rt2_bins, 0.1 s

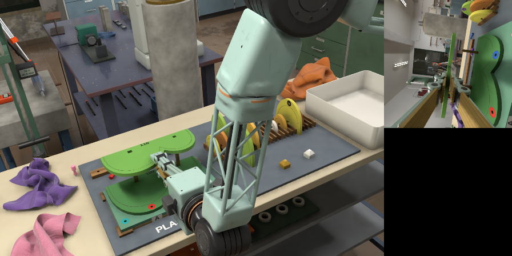R 767 492 148, 92 -38 -8, -7 3 -100, 9. Camera 116 1029 751, 59 -62 -52, -75 -65 -9

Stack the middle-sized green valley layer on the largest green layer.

0 128 128 127 128 128 128 255
